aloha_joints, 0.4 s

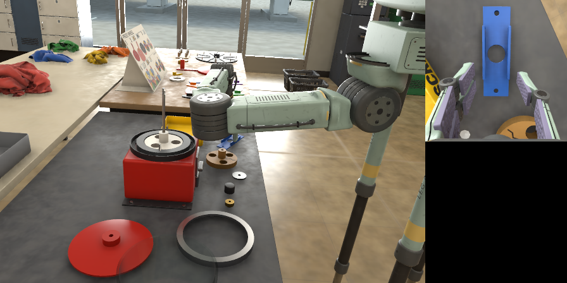R joints -11 83 90 110 -89 -77 20, 531 -385 43, -13 -24 -96, -88 48 0, 58. Torso joints 615. Base. Camera 568 794 554, 1 -91 -42, -100 -4 6
[-0.198, 1.450, 1.574, 1.923, -1.553, -1.348, 0.357, 0.49, 0.615, 0.000, 0.000, 0.000]

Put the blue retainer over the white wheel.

[-0.185, 1.424, 1.600, 1.912, -1.519, -1.329, 0.354, 0.15, 0.615, 0.000, 0.000, 0.000]
